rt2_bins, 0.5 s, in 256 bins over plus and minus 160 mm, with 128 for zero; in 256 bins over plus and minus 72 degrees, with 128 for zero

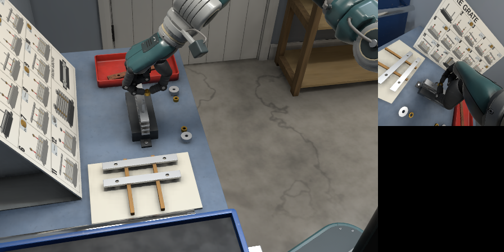R 456 -431 122, -1 1 -100, 92 -38 -1, 2, tips 18 34 106, 18 57 108, 7 45 63, -10 42 56, -22 42 51. Camera 825 210 782, -42 -56 -72, -82 57 5

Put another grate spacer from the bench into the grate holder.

0 133 127 124 128 128 128 255 128 128 128 128 128 128 128 128 128 128 128 128 128 128 128
